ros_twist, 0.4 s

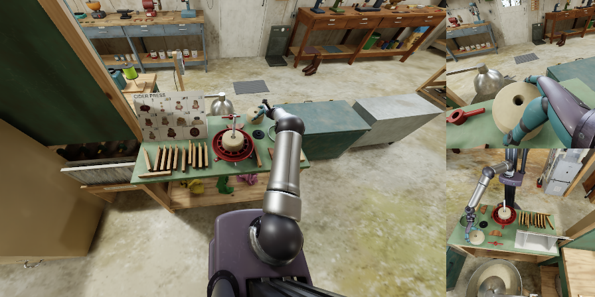R 845 -109 52, 30 60 -74, 90 -44 1, 96, tips 16 -21 118, 21 114 119, 4 112 122, -13 110 119, -27 102 103. Base. Camera 17 150 773, 59 -2 -81, -3 -100 0

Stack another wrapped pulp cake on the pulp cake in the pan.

twist: {linear: {x: 0.000, y: -0.001, z: 0.012}, angular: {x: 0.00, y: 0.00, z: 0.00}}
gripper: {position: 0.096}
thumb: {thumb_x: -0.002, thumb_y: 0.002, thumb_z: -0.001}
index: {index_x: 0.000, index_y: 0.000, index_z: 0.000}
middle: {middle_x: 0.000, middle_y: 0.000, middle_z: 0.000}
ring: {ring_x: 0.000, ring_y: 0.000, ring_z: 0.000}
little: {little_x: -0.002, little_y: 0.003, little_z: -0.001}
cmd_vel: {linear: {x: 0.000, y: 0.000}, angular: {z: 0.000}}
